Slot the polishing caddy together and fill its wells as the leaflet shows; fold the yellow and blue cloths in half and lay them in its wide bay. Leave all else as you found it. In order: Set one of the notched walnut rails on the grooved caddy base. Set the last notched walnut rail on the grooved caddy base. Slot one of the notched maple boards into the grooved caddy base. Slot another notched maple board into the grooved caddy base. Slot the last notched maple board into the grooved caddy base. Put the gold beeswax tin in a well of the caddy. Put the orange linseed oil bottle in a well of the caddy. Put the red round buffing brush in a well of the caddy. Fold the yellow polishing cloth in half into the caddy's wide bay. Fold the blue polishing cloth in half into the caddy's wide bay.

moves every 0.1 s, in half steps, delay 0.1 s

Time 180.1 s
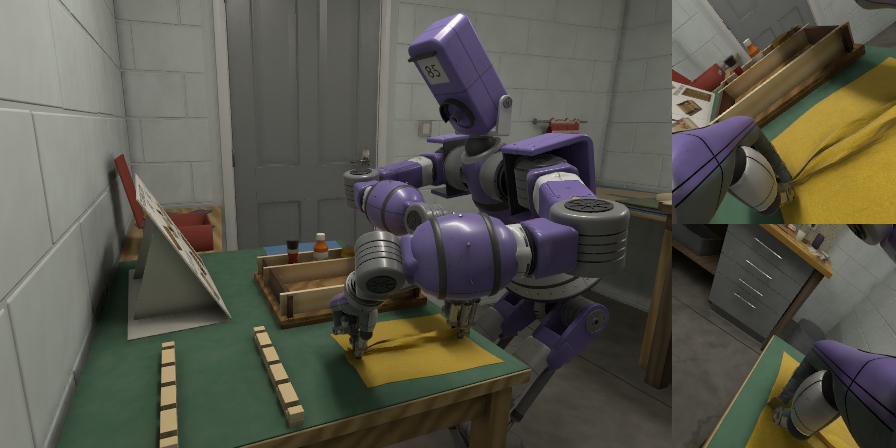C514 R559595431500600500534500406000t515539622i517553623m506545563r490543556e519540520 L510595414500600501534501406000t514461622i517446624m506455562r490457556e587537389

R500486500t504523490e501510502 L499488498
R500480500 L500480500
R500474500i504479489 L500472500
R500472500 L500470500
R500472500i504478489 L500472500
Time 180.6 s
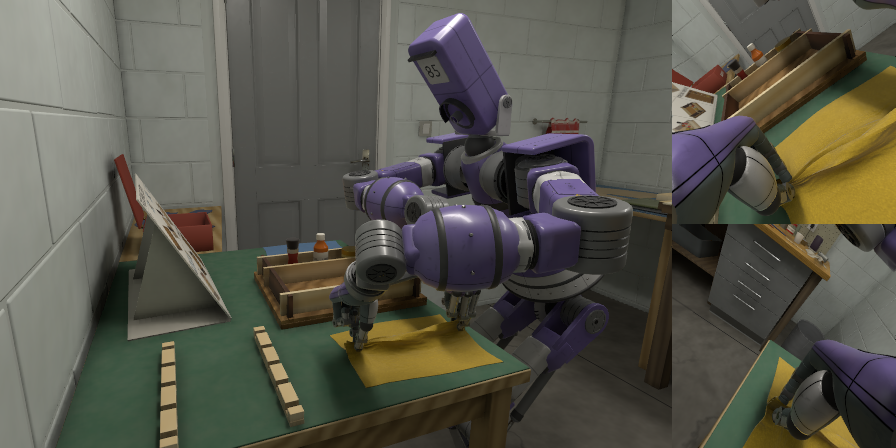C514 R559590431499600500534500406000t515539623i517553624m506545563r490543556e519541521 L510590414500600501534501406000t514461623i517446624m506455562r490457556e588536389

R500482500 L500482500
R500492500
Rt504524490
hold
R500500500 L498500501
R494490506t503525489 L495488508
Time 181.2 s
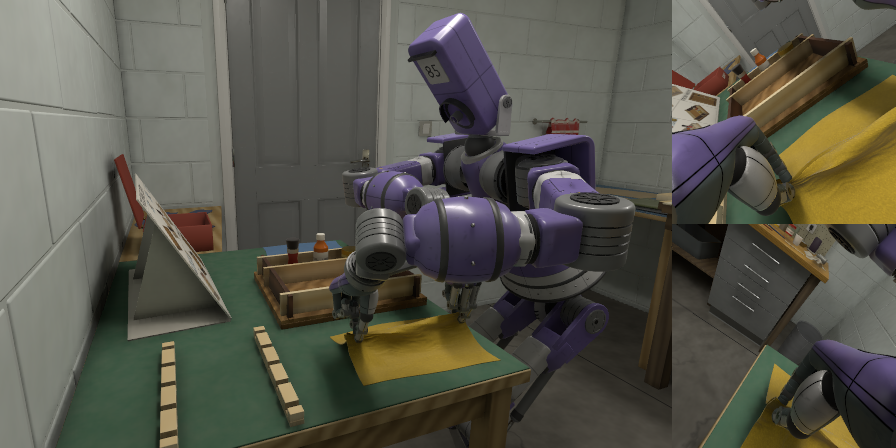C514 R559587431500600500534500406000t515539623i517553624m506545563r490543556e519539520 L510587414500600501534501406000t514461623i517446624m506455562r490457556e588535389

R486474516i504477488 L488474518
R477452531 L477454531
R468434542e474456545 L468436542
R462422551e475432550 L462422548498498501500
R462420551502498499500e478436555 L462418551
